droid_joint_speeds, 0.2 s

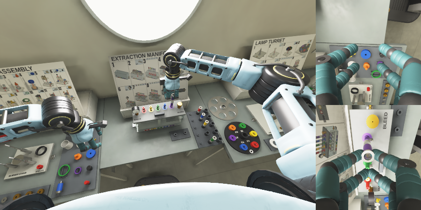R joints 82 29 -88 86 -96 88 52, 505 -100 241, -3 0 -100, -99 -10 3, 7, tips 19 -12 129, 19 11 130, -19 5 129, -19 -4 128. L joints 105 76 -124 140 -102 75 -108, 317 244 220, 0 0 -100, -99 -12 0, 32, tips 19 24 131, 19 -24 131, -19 -24 131, -19 23 131. Torso joints 828. Base. Head -5 55. Camera 125 -5 717, 57 -5 -82, -9 -100 0

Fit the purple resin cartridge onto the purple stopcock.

[0.00, 0.00, 0.00, -0.01, 0.00, 0.00, -0.01, 1.00, 0.000, 0.000, 0.000, 0.000, 0.000, 0.000, 0.000, 0.000, 0.000, 0.000, 0.000, 0.000, 0.00, 0.00, 0.00, 0.00, 0.00, 0.00, 0.00, 0.72, 0.000, 0.000, 0.000, 0.000, 0.000, 0.000, 0.000, 0.000, 0.000, 0.000, 0.000, 0.000, 0.000, 0.000, 0.000, 0.00, 0.00, 0.00]
